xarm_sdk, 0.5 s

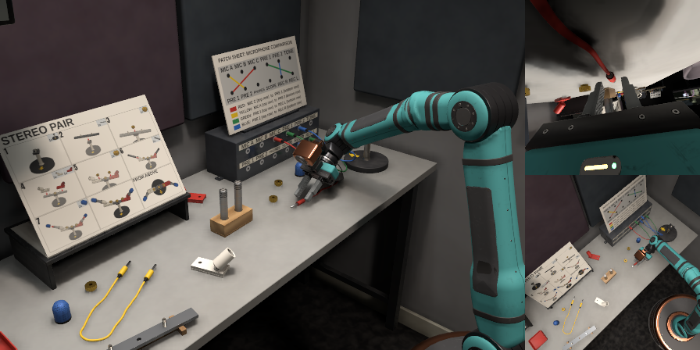R 466 -510 27, 62 50 -61, -63 78 0, 32. Base. Camera 738 858 790, -9 -89 -45, -99 11 0
arm.set_servo_cartesian([466.1, -510.5, 27.4, 179.6, 52.6, -141.4])
arm.set_gripper_position(244)
base.move(0.0, 0.0, 0.0)

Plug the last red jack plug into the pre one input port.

arm.set_servo_cartesian([470.2, -507.9, 15.9, 179.9, 52.4, -141.2])
